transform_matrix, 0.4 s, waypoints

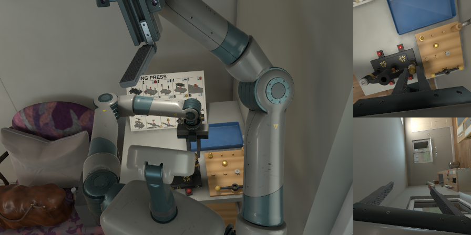R -3 -6 1904, -93 -35 9, 1 -25 -97, 128. L 557 194 1014, 0 0 -100, 41 -91 0, 27. Base. Camera -316 -307 2119, 63 41 -66, 49 -87 -7
right matrix: -0.365 0.005 -0.931 -0.003 0.902 -0.247 -0.355 -0.006 -0.232 -0.969 0.085 1.904; gripper: 0.128
left matrix: 0.913 0.408 -0.005 0.557 0.408 -0.913 -0.003 0.194 -0.006 0.001 -1.000 1.014; gripper: 0.027
base: 0.000 0.000 0.000

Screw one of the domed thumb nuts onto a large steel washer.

right matrix: -0.364 0.005 -0.931 -0.002 0.902 -0.246 -0.354 -0.006 -0.231 -0.969 0.085 1.904
left matrix: 0.783 -0.622 -0.006 0.556 -0.622 -0.783 0.002 0.194 -0.006 0.002 -1.000 1.012; gripper: 0.000
